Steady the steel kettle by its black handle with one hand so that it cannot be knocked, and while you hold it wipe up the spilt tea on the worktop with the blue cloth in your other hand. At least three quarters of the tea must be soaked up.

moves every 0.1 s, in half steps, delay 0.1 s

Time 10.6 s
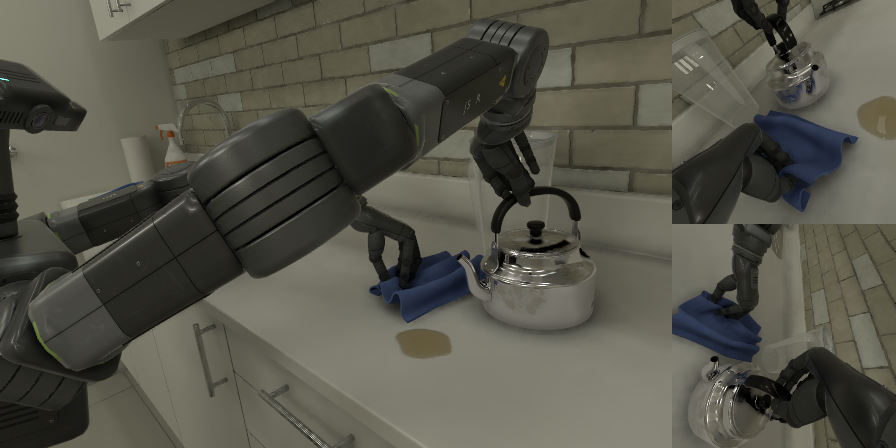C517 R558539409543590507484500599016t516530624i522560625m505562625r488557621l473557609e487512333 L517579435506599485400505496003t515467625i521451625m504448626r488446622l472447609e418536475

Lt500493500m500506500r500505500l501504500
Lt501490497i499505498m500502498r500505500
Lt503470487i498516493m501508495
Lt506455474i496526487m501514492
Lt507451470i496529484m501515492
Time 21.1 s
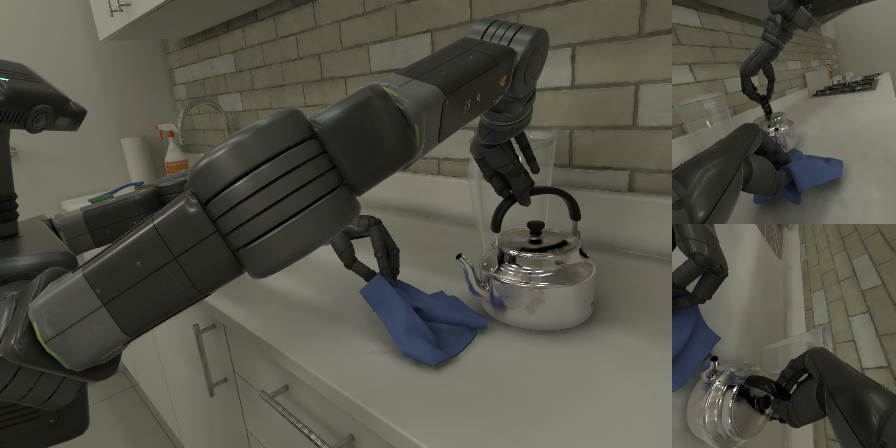C517 R558539409543590507484500599015t516530624i521560625m505561625r488557622l473557609e487512333 L511562409542579455411544494000t514462624i523451625m502450626r488453622l473451609e412536486

L518470584509498511500
L520476588508498512500
L519480589510498513500
L518480584510498513500
L514484567508498509500
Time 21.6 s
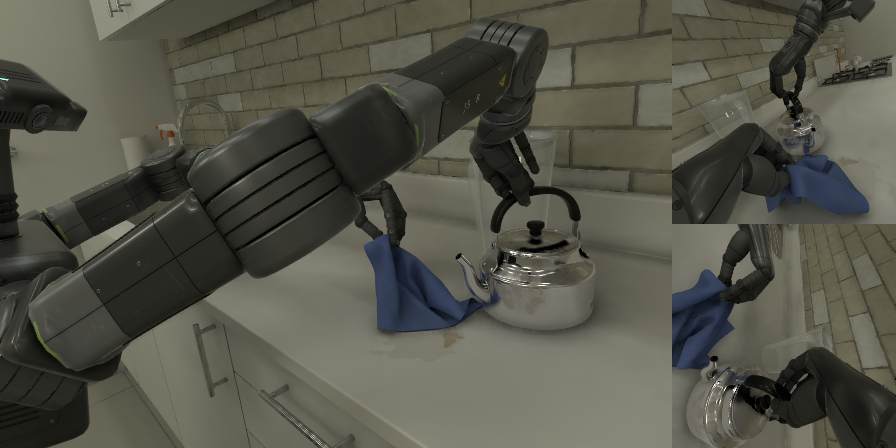C517 R558539409543590507484500599015t516530624i521560625m505561625r488557622l473557609e487512333 L516556431534586463406535496000t515462624i524451625m502450626r488453622l473451609e408528488

L508490543505498507500
L503494521
hold
hold
hold
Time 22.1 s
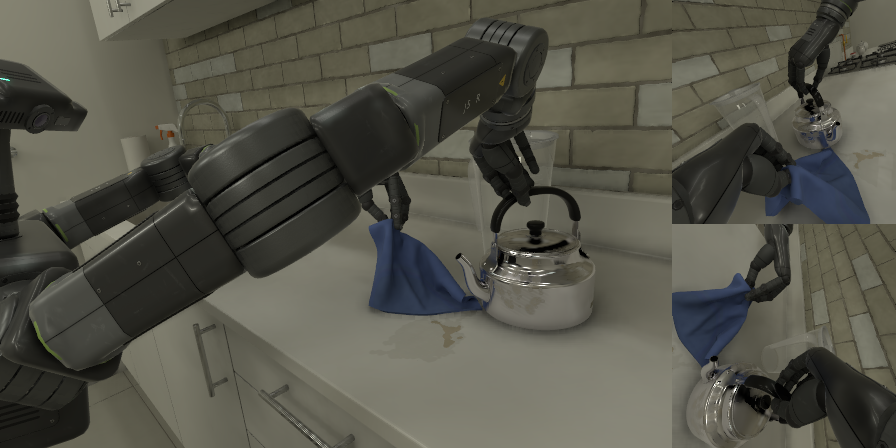C517 R558539409543590507484500599015t516530624i521560625m505561625r488557622l473557609e487512333 L518554439530589465405531496000t515462624i524451625m502450626r488453622l473451609e408529487

hold
hold
L493502486498500496500
L489506470495502493500
L486512446492502488500
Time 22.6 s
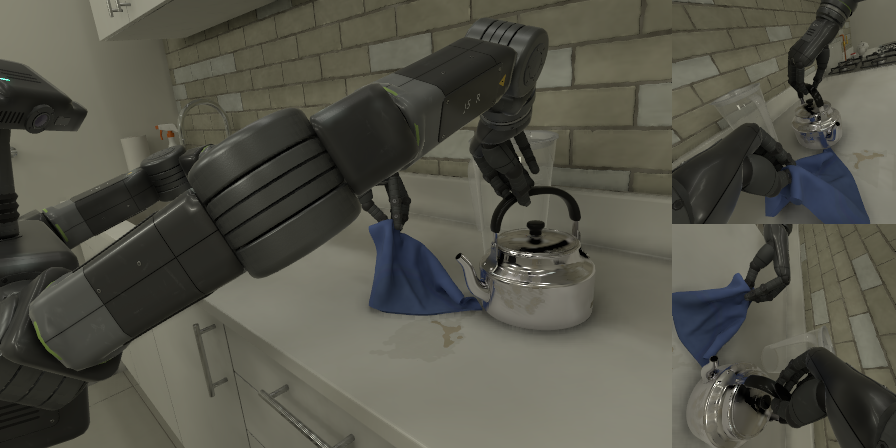C517 R558539409543590507484500599015t516530624i521560625m505561625r488557622l473557609e487512333 L517555436532588464406533496000t515462624i524451625m502450626r488453622l473451609e408529488

L483518428489502485500
L481526421489502485500
L483530428490502487500
L488536440491502489500
L492540451
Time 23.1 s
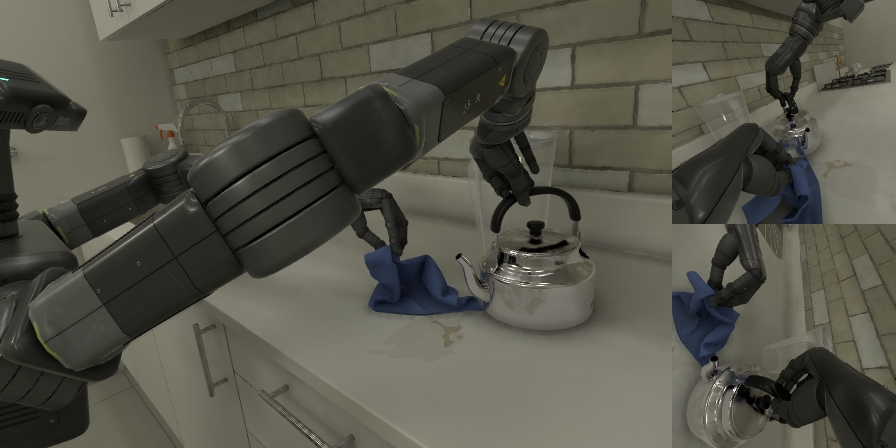C517 R558539409543590507484500599015t516530624i521560625m505561625r488557622l473557609e487512333 L515562418542580456410544494000t515462624i524451625m502450626r488453622l473451609e410534487

L494546458498500496500
L495544462498500496500
L496544465498502496500
L496542465497502497500
L495532472497500497500
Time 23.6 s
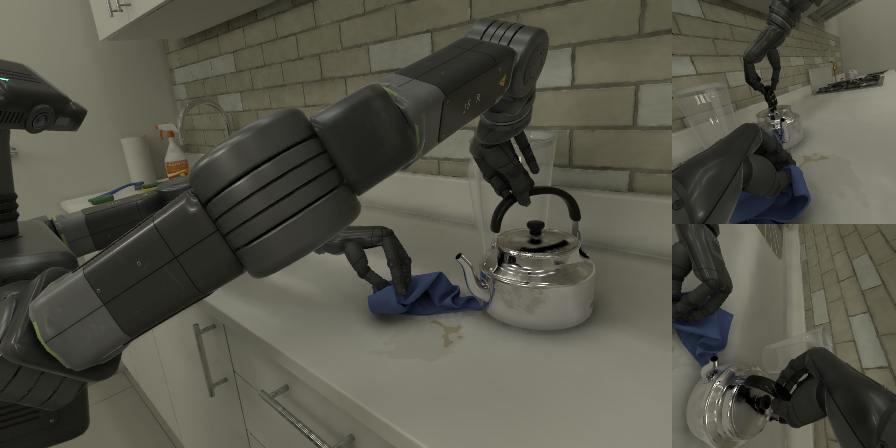C517 R558539409543590507484500599015t516530624i521560625m505561625r488557622l473557609e487512333 L514573409543578455411546494000t515462624i524451625m502450626r488453622l473451609e414548484

L496520481
L496510492
Lt504471487i495517492m502510495r501504498
Lt505467483i495519490m503511494
Lt506462480i495522489m503512494
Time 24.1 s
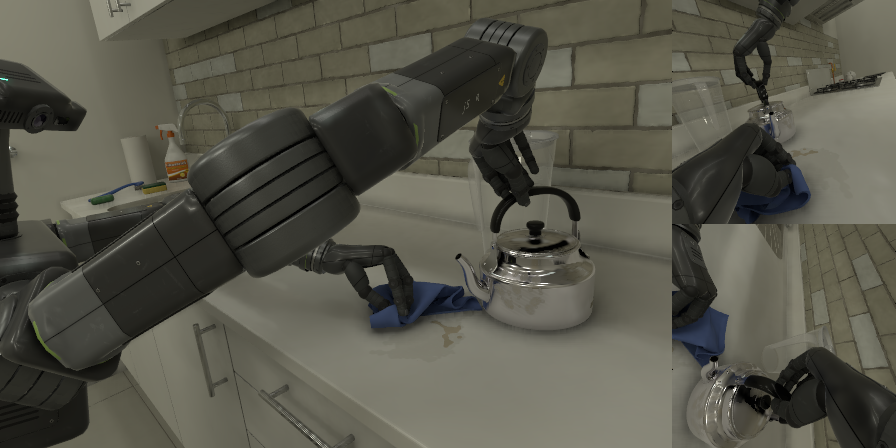C517 R558539409543590507484500599015t516530624i521560625m505561625r488557622l473557609e487512333 L514576406545577454412547493000t514462624i523451625m502451626r488453621l473451609e415551482

Lt507459476i496525486m502514492r501504498
Lt508454470i496529484m498518490r501504498
L507504495
L522504490
Ri499490497r500497499 L538504480
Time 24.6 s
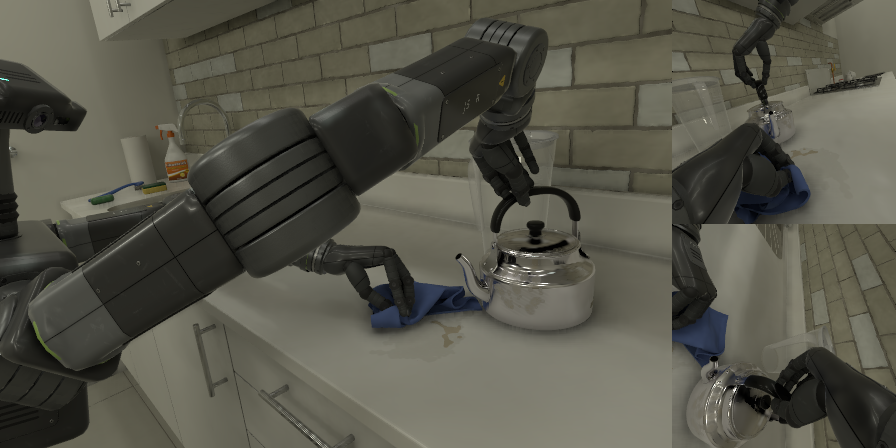C517 R558539409543590507484500599015t516530624i521560625m505561625r488557622l473557609e487512333 L516576405544577454412547493000t513461624i521451625m505449627r489459618l473451609e416551480

L550506474
L548504462500500500500
L534504453
L510504448
L486502452
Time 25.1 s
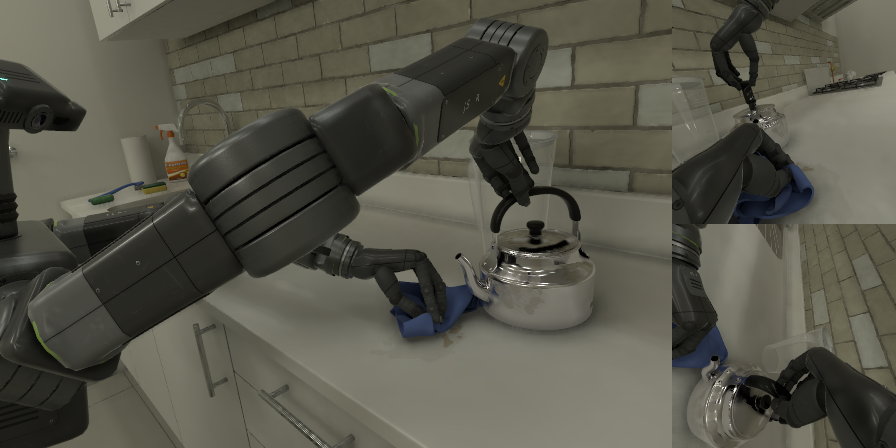C517 R558539409543590507484500599015t516531624i521561626m505561625r488557622l473557609e487512333 L526577396544577454412546494000t513461624i521451625m505449627r489459618l473451609e423549467

L465502470
L456502497
L465502528
L483502548
L510502550
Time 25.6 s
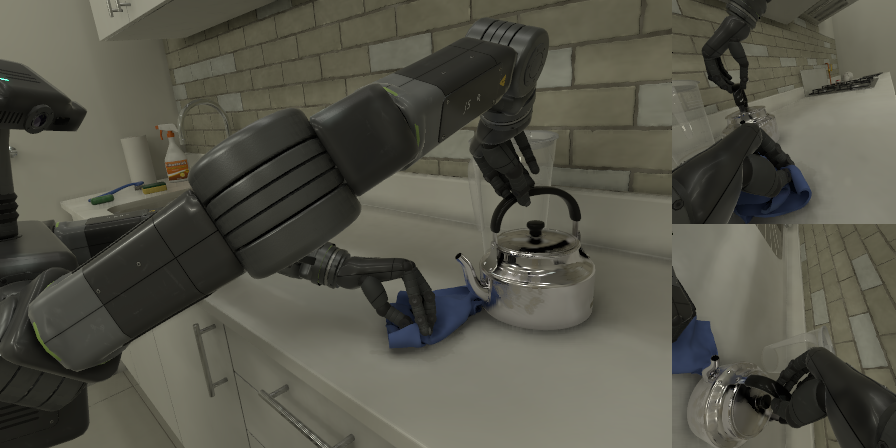C517 R558539409543590507484500599015t516531624i521561626m505561625r488557622l473557609e487512333 L519577394544577454412547493000t513461624i521451625m505449627r489457619l473451609e420551473

L531502537
R497496497 L540502505
L533504476
L512504458
L489502457
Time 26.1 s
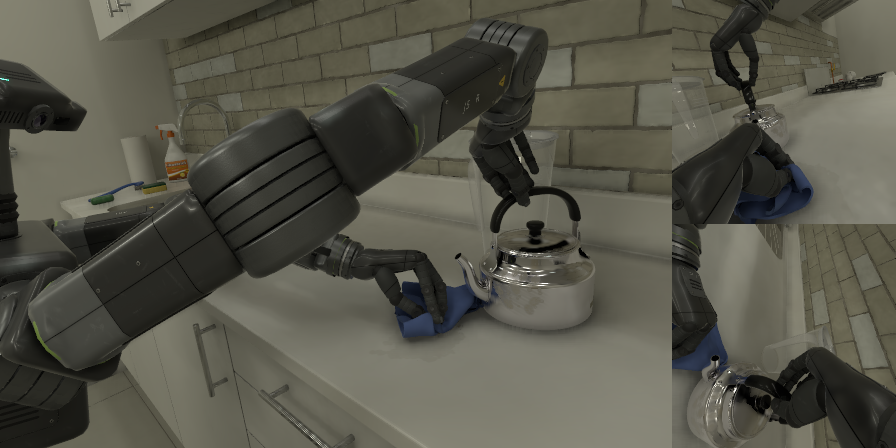C517 R558539409543590507484500599015t516531624i521561626m505561625r488557622l473557609e487512333 L526577395544577454412547493000t513461624i521450625m505449627r489458618l473451609e423549467

R497496500 L467502477
L452502504
L453502537
L463502553
L475504552
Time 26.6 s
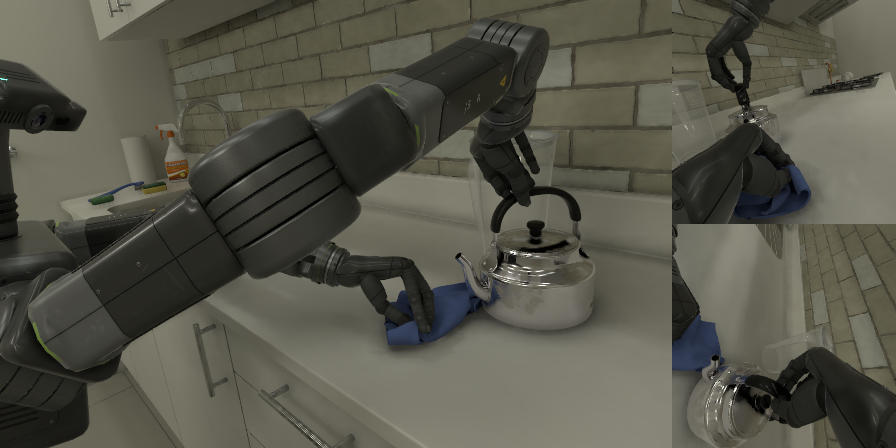C517 R558539409543590507484500599015t516531624i521560626m505561625r488557622l473557609e487512333 L518577396545577454412547493000t513461624i521450625m505449627r489457620l473451609e419552475

L482504540
L491504523
L495504512
hold
hold
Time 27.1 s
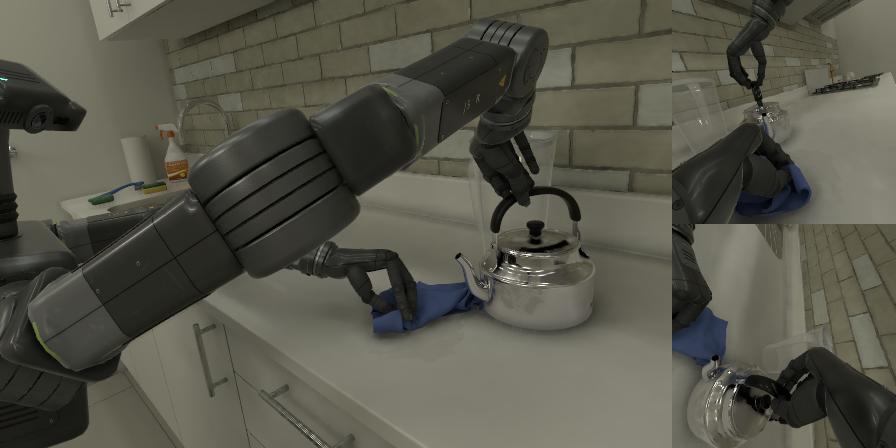C517 R558539409543590507484500599015t516531624i521560626m505561625r488557622l473557609e487512333 L515577402544577454412547493000t513461624i521450625m505449627r489457619l473451609e416552480

hold
L498486509
L499472517
L499448526502500501500
L498430533502500504500t508460477i496525487m501516491
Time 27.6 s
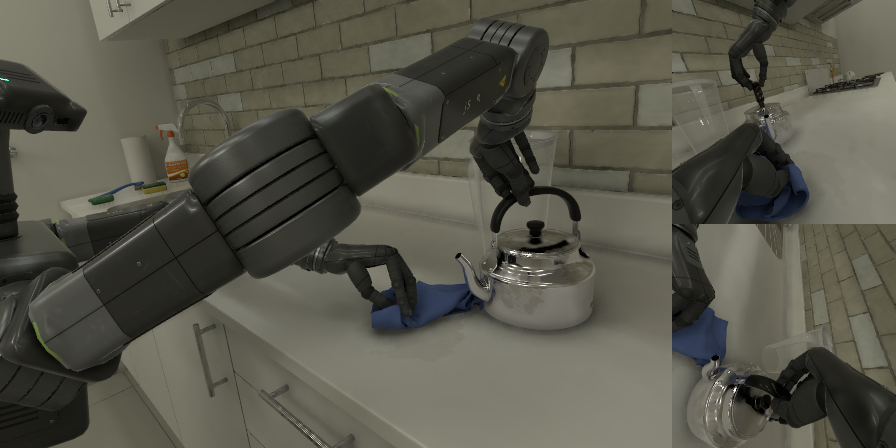C517 R558539409543590507484500599015t516531624i521560626m505561625r488557622l473557609e487512333 L515572405544577454412546493000t513461624i521450625m505449627r489458619l473451609e416546481

L498424546503498505500t506466483i497521490m501513493r499499501
Rt498520493i499489496 L499432560505498507500t505473488i497517492m501511493r499498501
L501450579508498509500t505476490i497515493m501510494
L501464595510498513500
L501472601511498515500
